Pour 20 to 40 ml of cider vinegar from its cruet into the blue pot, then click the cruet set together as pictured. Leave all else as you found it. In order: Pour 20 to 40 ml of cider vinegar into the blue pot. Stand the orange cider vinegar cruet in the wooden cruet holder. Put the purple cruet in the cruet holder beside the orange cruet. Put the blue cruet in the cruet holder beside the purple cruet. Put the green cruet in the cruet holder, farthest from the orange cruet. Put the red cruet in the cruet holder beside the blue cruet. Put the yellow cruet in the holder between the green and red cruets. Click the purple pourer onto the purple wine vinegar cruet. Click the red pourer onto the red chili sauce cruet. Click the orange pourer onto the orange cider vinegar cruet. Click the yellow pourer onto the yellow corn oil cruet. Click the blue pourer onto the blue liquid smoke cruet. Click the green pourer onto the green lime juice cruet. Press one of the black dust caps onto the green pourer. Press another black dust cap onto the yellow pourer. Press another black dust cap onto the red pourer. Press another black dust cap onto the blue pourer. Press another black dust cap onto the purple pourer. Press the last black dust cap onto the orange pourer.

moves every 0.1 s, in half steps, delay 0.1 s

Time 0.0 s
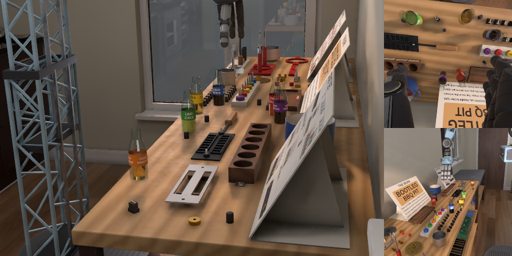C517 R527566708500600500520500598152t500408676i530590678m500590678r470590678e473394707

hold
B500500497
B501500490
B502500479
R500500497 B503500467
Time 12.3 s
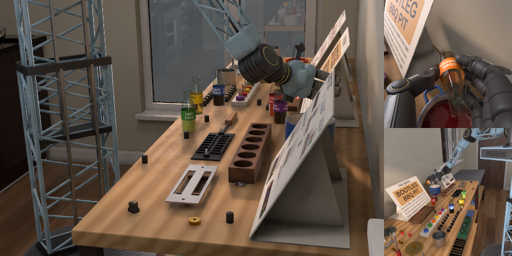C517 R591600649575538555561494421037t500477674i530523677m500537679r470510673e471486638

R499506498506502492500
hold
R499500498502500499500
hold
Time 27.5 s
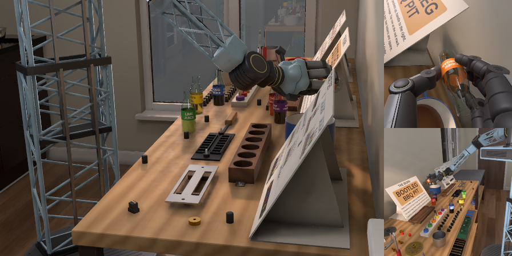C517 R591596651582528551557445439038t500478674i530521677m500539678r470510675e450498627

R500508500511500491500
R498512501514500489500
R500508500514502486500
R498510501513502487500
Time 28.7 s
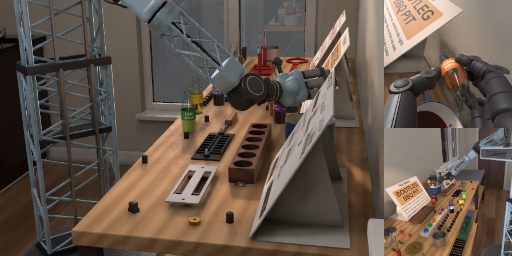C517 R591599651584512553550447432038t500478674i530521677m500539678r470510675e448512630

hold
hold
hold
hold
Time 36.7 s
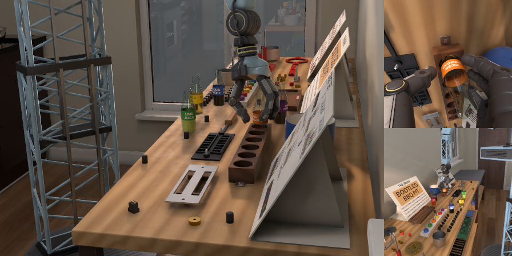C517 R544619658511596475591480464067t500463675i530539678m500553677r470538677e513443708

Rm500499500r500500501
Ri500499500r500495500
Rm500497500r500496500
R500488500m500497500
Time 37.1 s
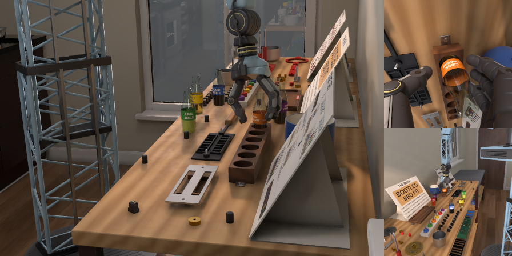C517 R544618658511596475591480464074t500457676i530542678m500554678r470543678e513443708

R500472500t500498500i500500501m500499500r500500501
R501456502m500496500r500501500
R500448503m500495500
R510448518504498502500
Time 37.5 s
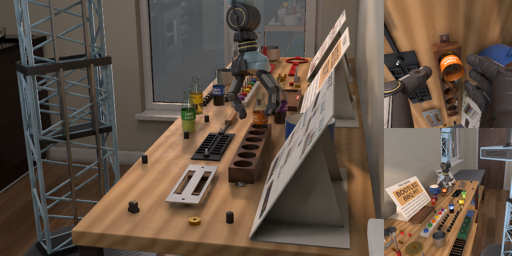C517 R544612658511596475591480464072t500456676i530542679m500551678r470543678e511436709

R526450538507496502500i500500499m500495500
R544454562512492505500m500495500
R555456582516490507500m500495500
R564456593521486506500
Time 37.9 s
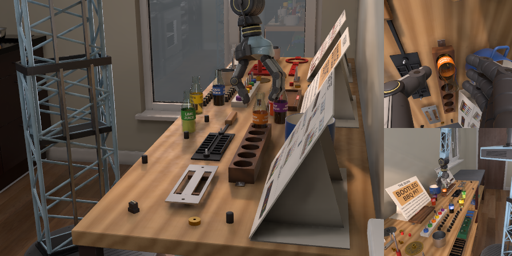C517 R550602667510598481593484467066t500455676i530542678m500545678r470543678e508428714

R568460597522486508500e492480512
R564464590519486507500e498490517
R557472585516490507500e502496522
R541488562511492504500e505504512
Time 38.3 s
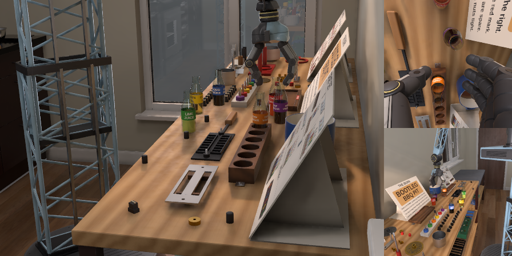C517 R563595687506600495596493474064t500455676i530542678m500543678r470543678e508425718

R525504536507496502500
R509510514
R504506505
hold
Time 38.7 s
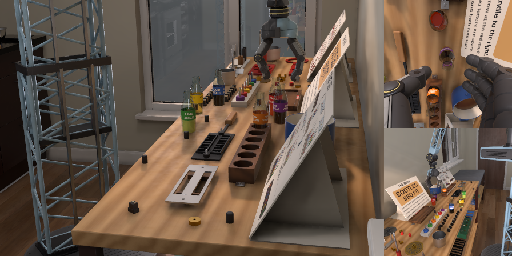C517 R567595694504600499597496476064t500455676i530542678m500543678r470543678e509427719

hold
R499518498
R500540497
R500566497
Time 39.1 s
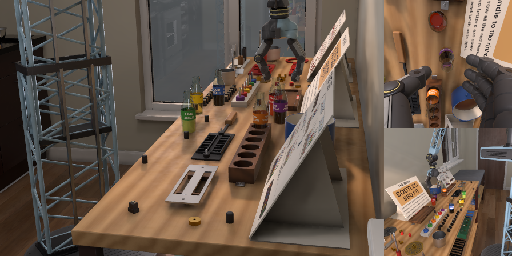C517 R567598694504600499597496476064t500455676i530542678m500543678r470543678e510430718

R502580499
R500576500
R500560500t500502500i500499500m500499500r500498500
R499542498t500505500i500495500m500495500r500495500
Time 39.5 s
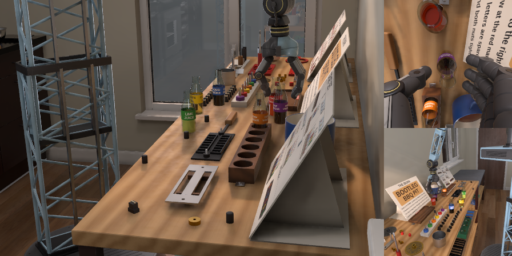C517 R568612694504600499597496476064t500455676i530542678m500543678r470543678e514442716

R497532500t500508500i500492500m500492500r500491500
R499518498t500511500i500489500m500489500r500489500
Rt500512500i500488500m500489500r500488500
Rt500504500i500499500m500498500r500499500
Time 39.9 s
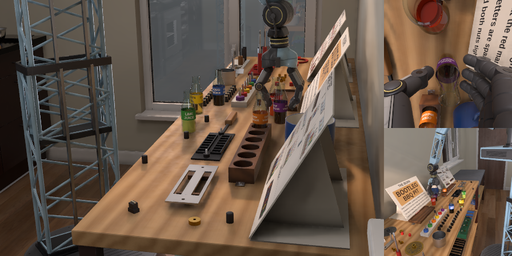C517 R568618694504600499597496476047t500463676i530534678m500534678r470534678e516446715

Rt500504499i500499500m500499500r500499500
R500496500t500510497i500497499m500496499r500496499
R500480500t500518494i500491498m500491498r500491498
R497458497t500517494m500490497r500491497
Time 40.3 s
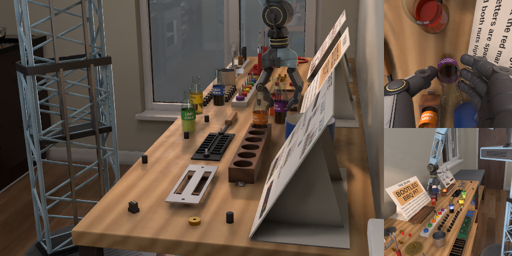C517 R568617694504600499597496476040t500469675i530530677m500533678r470529678e515444715

R490428482t500518494i500491498m500484496r500491497
R479408463t500515496m500480496r500493499
R473398442502500499500i500495499m500479495
R464402428502500499500t500514496i500496499m500477494r500497500
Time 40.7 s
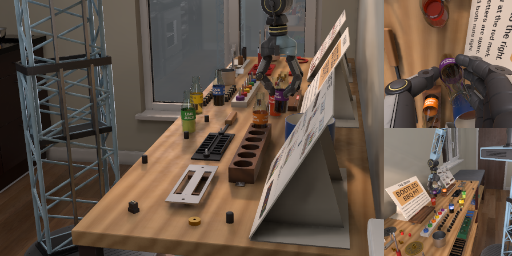C517 R565602689505600499597495476038t500474674i530521676m500536679r470519675e509430711

R461408418t500515495i500496499m500476494r500497500
R458414415499500498500
R457418411500500497500e445438455
R455424408e445446452
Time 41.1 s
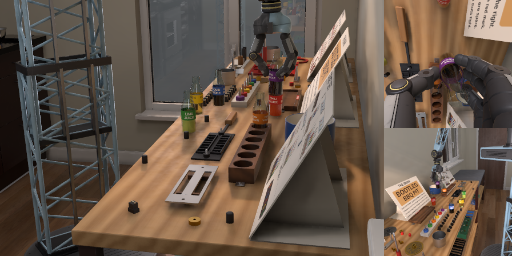C517 R558584673507600499597493477038t500474674i530520675m500536679r470516675e497415702

R454438403
R454456403500500500500
R457488411499500498500
R463520424
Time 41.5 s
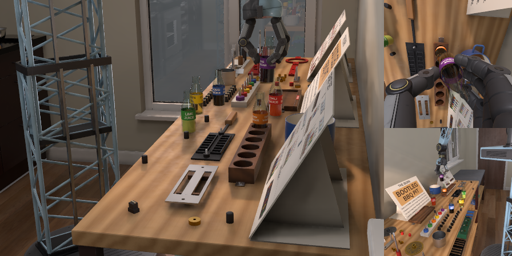C517 R548573653507600499597493477038t500474674i530520675m500536679r470516675e488409690

R471558443
R481584458502500499500
R488604476
R493606485
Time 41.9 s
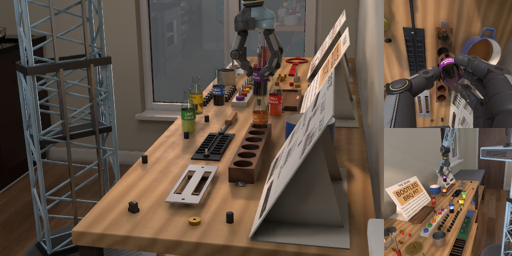C517 R543589642508600500597492477038t500474674i530520675m500536679r470516675e489421678

R496588495
R500560500
R500528503
R498508501
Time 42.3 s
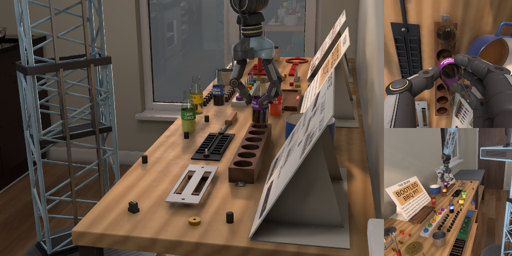C517 R543602641508600500597492477038t500474674i530519675m500536679r470516675e492432674

Rt500514496i500497500m500476494
hold
R498500501499500498500
R490508503496500495500t500514496i500499500m500479495r500501500
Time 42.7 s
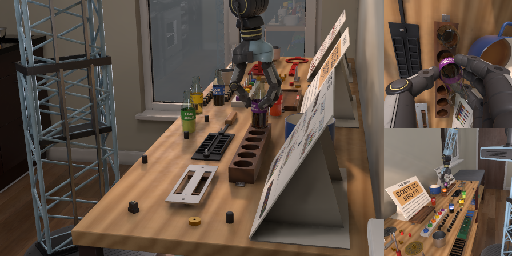C517 R543603641509600500597492477038t500473675i530519676m500535679r470516675e492432674

R484518506495500494500t500512497i500501500m500482496r500502501
R485528504t500510497m500483496r500503501
R494534502t500509498i500502500m500484496r500503501
R498540501t500507498m500485496r500503500
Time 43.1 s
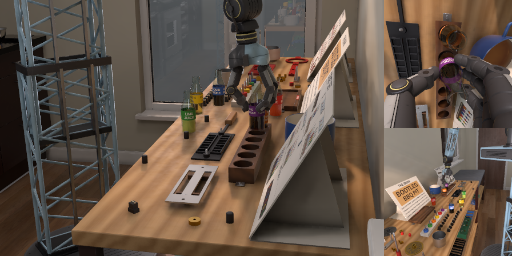C517 R541607642511599497597488477039t500473675i530520676m500535679r470517676e492434672

R501538502t500505499m500489498
R500534500t500502499i500499500m500496499r500499500
R500526500t500500499i500499500m500501500
R498516501i500499500r500499500
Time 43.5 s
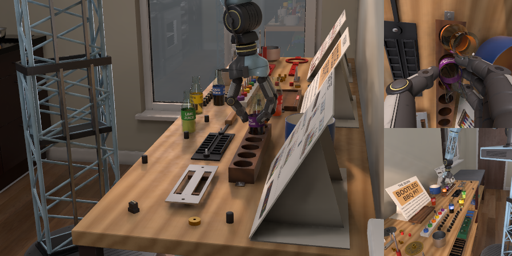C517 R541615642511599497597488477040t500472676i530521676m500535679r470519676e494441671

Ri500501500
Ri500501500m500499500
hold
Rt500498501i500502500m500501500r500503500
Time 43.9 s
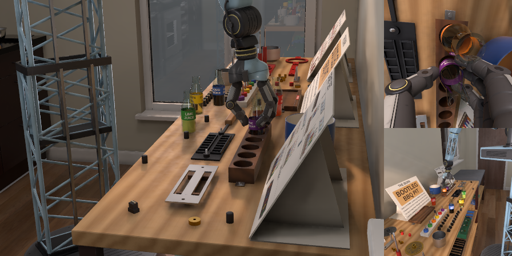C517 R541616642511599497597488477042t500472675i530521676m500538679r470518676e494441671

R500498500t500493501i500507501m500504500r500508501
R500496500t500488501i500513501m500508499r500516501
Rt500487500i500516501m500511498r500518501
Rt500489500i500514501m500508499r500516501
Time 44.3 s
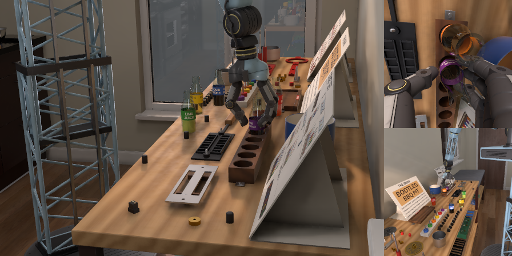C517 R541616642511599497597488477054t500465676i530529677m500543679r470529677e494441671

Ri500509501m500503500
Rm500498500
R500496500m500497500
R500482500i500501500m500496500
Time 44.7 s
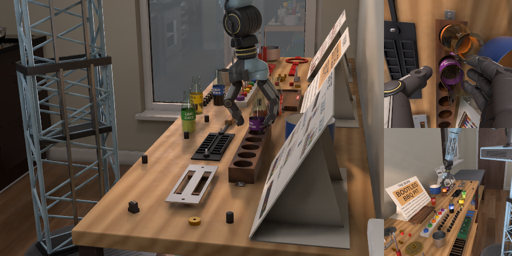C517 R541616642511599497597488477067t500457676i530540678m500547678r470541678e494441671

R500462500t500499500i500502500m500498500r500502500
R498442501m500498500
R498428504m500498500
R497414513m500498500
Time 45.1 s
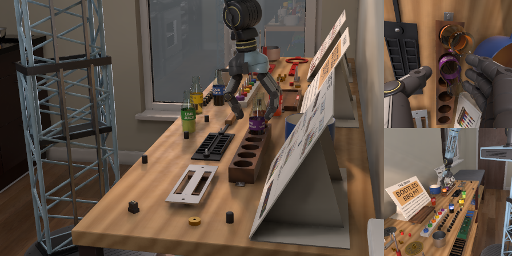C517 R541607642512599497597488477065t500456676i530542678m500545678r470542678e492432673

R495408525
R491410549
R486420571500500503500e492420572
R483440595501500504500e501432582
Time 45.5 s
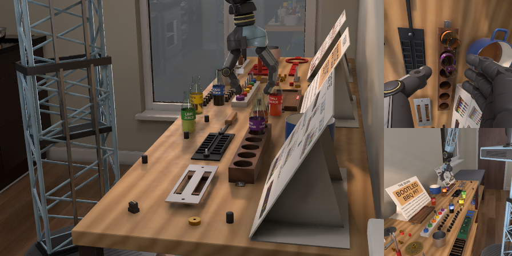C517 R539589649512599497596488477064t500456676i530542678m500543678r470543678e488415683

R481460612
R480482623
R477496626501500504500
R477508628
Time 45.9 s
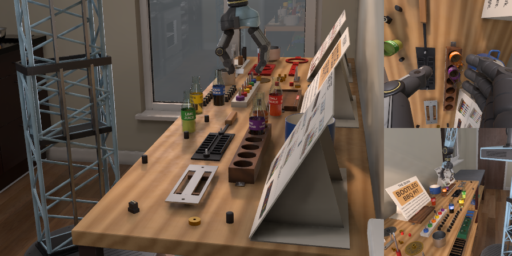C517 R535582672510599497597489477064t500456676i530542678m500543678r470543678e489406699

R478512630501500504500
R478516630503500503500
R478516630503500503500
R478516630503500503500
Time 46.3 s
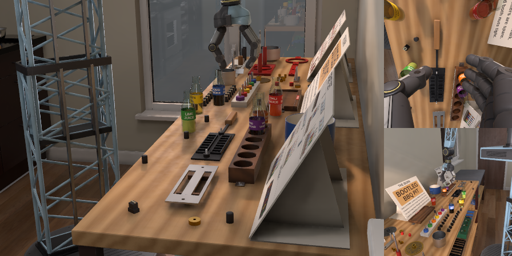C517 R530585698508600498597492477064t500456676i530542678m500543678r470543678e494405715

R476514631501500504500
R477514628
R477516628503500503500
R477518628503500503500
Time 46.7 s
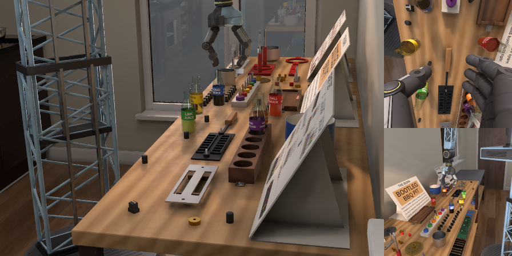C517 R526588724506600498597494476064t500456676i530542678m500543678r470543678e498405734

R478516627
R477516623
R480516610501500502500
R486520577
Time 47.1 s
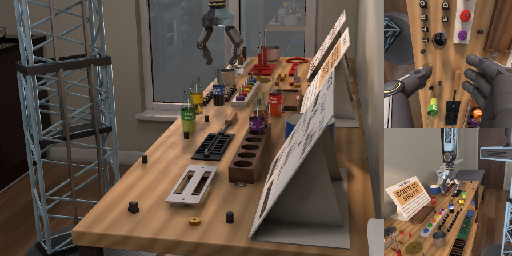C517 R521591750505600499597495476064t500456676i530542678m500543678r470543678e499408754

R492522543
R496518517
hold
hold
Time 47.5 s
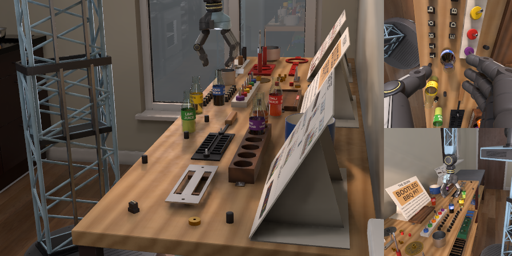C517 R519595758504600499597496476064t500456676i530542678m500543678r470543678e500411758

hold
R502518496
R505538491
R504564489
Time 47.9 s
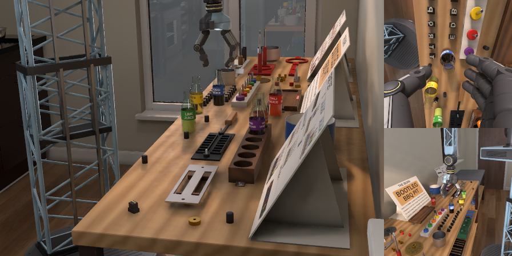C517 R519597758504600499597496476064t500456676i530542678m500543678r470543678e503414757

R504576492
R501574494
R500560500t500502500i500498500m500498500r500499500
R500544500t500505500i500495500m500495500r500495500
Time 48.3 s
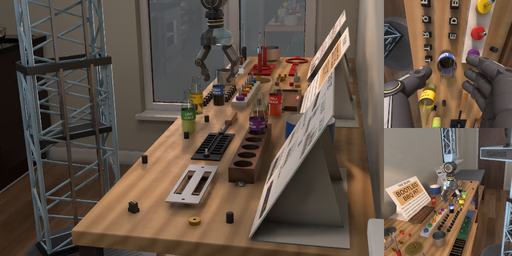C517 R520611756504600499597496476064t500456676i530542678m500543678r470543678e511428754

R500532500t500509500i500491500m500491500r500492500
R499518498t500511500i500489500m500489500r500489500
Rt500512500i500488500m500488500r500489500
Rt500501500i500499500m500499500r500500501
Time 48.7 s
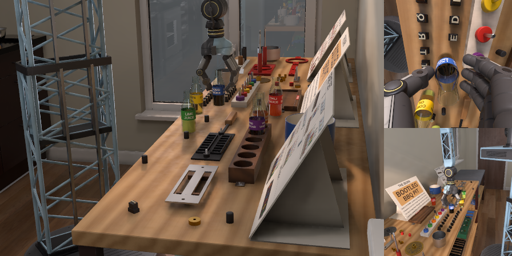C517 R520617756504600499597496476046t500464676i530533678m500534678r470534678e513432753

Rt500504499i500500499m500500499r500501500
R500498500t500511496i500498498m500495498r500498499
R502484496t500519493i500492497m500491497r500492497
R503470487i500492498m500490497r500492498
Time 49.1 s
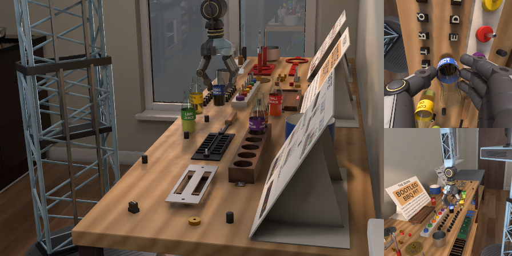C517 R520617756504600499597496476040t500469675i530529677m500533678r470531677e512431752

R504458461t500517495i500492499m500484497r500491499
R508454431t500513496m500481496r500494499
R513452403500502500500t500513497i500495500m500479496
R516450388500504500500t500514496i500495499m500476494r500497499
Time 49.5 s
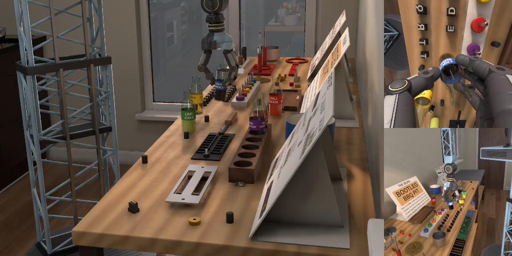C517 R522609747504600499597496476039t500474673i530521675m500536679r470522676e509423743

R515448384499504498500
R514448382499504498500t500516495m500476494r500497500
R515448381502504499500
R517448379502506499500
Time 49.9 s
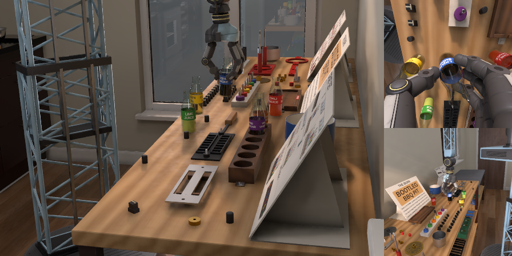C517 R525599723505600499596495473038t500474674i530519675m500536679r470519675e502414724

R515450381
R515450384499504498500
R516448385499506498500e463470445
R517448382499506498500e464472450
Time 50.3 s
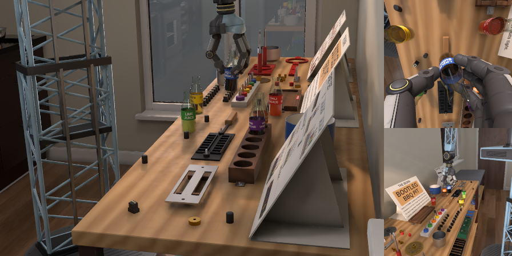C517 R528589699506600499595494470038t500474674i530519675m500536679r470518675e494407710

R515450384499506498500m500475493r500499500e462476448
R514450382499506498500e461480447
R515450384500506497500e463484453
R517448382500504497500e466486456
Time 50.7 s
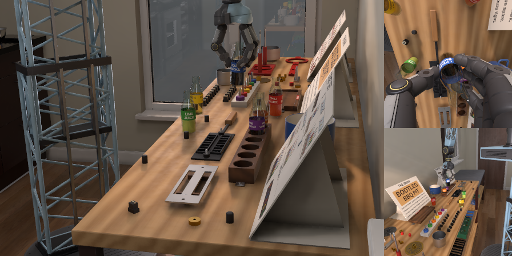C517 R532579675507600499594493466038t500474674i530519675m500536679r470517675e487403699

R515454381499504498500
R514460379499504498500
R515476386499504498500
R514492392500504497500
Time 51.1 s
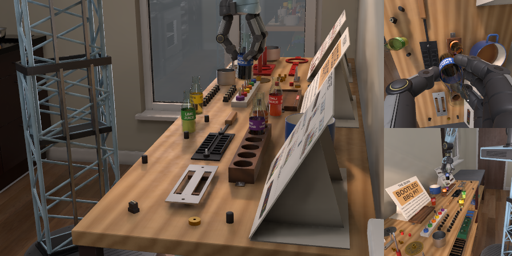C517 R536569648508600499593492463038t500474674i530519675m500536679r470517675e481403689

R513520403499504498500t500515495r500501500
R511542413499504498500
R509572433
R508592450499502498500
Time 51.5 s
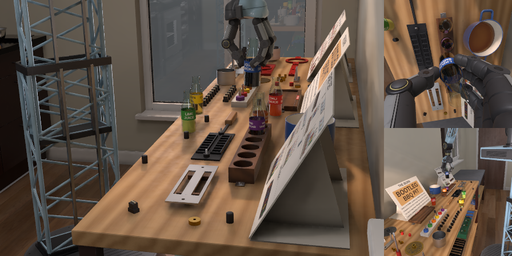C517 R538575632508600499592492461038t500474675i530519675m500535679r470518675e483414678

R503606469499502498500
R502606483
R501588494
R500562500
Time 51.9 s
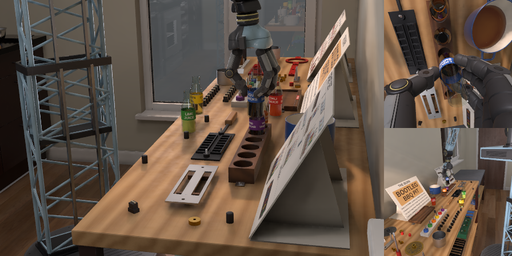C517 R539596626508600499591492460038t500474675i530519675m500535679r470518675e488431669

R500530503
R500510503
hold
hold
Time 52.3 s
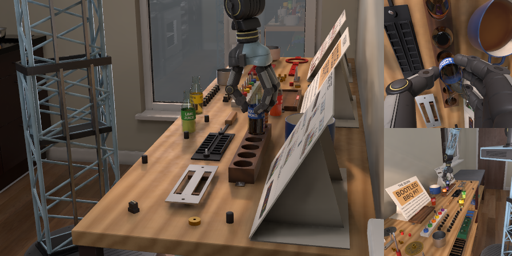C517 R539602626509600498591491460038t500474675i530519675m500535679r470518675e489434668

R493510504496500498500
R488522507492500496500
R489532506
R497534503
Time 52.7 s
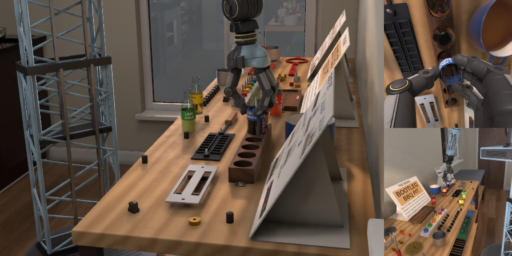C517 R537605627510599495591488461038t500474675i530519675m500535679r470518675e490435668

R500538500
R500540500t500511497i500498500m500481495
R500534500t500504499i500499500m500493499
R498526501t500499500i500501500m500501500
